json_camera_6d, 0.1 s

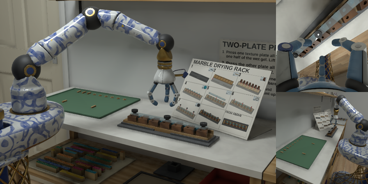R 111 46 1614, 1 96 26, -27 26 -93, 59, tips 0 -38 140, 33 18 139, -32 19 139. Base. Camera 597, -1 -97 -26
{"arm": {"position": [0.111, 0.046, 1.614], "rotation": [0.964, 0.060, -0.260, -0.267, 0.258, -0.929], "gripper": 0.059, "thumb": [0.000, -0.038, 0.140], "index": [0.033, 0.018, 0.139], "middle": [-0.032, 0.019, 0.139]}, "base": [0.000, 0.000, 0.000]}

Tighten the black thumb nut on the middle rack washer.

{"arm": {"position": [0.105, 0.028, 1.600], "rotation": [1.000, -0.005, 0.007, 0.008, 0.263, -0.965], "gripper": 0.060, "thumb": [0.000, -0.039, 0.140], "index": [0.033, 0.019, 0.139], "middle": [-0.032, 0.019, 0.140]}, "base": [0.000, 0.000, 0.000]}
